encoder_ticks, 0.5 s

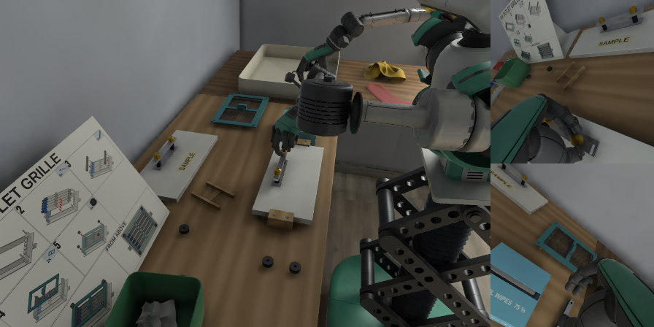R joints 75 104 -67 136 71 -57 41, 411 -343 155, 0 -1 -100, 100 0 0, 34, tips 14 23 124, 24 71 126, 7 72 126, -10 40 66, -21 39 60. L joints 101 10 -102 101 67 -107 142, 446 -9 78, 0 -1 -100, -62 -79 1, 13, tips 14 -31 125, 24 -59 126, 6 -60 126, -10 -40 66, -22 -39 59. Torso joints 223. Camera 334 862 638, 21 -79 -57, -97 -25 0
2905,3232,1290,3600,2851,1401,2515,34,14,23,124,24,71,126,7,72,126,-10,40,66,-21,39,60,3192,2157,883,3194,2814,830,3662,13,14,-31,125,24,-59,126,6,-60,126,-10,-40,66,-22,-39,59,223

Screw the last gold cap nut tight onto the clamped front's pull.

2904,3231,1288,3600,2850,1402,2515,34,15,22,124,24,71,126,7,72,126,-10,40,66,-21,39,60,3198,2127,877,3145,2867,808,3722,0,16,-46,121,22,-50,124,5,-50,123,-10,-40,63,-21,-39,56,224
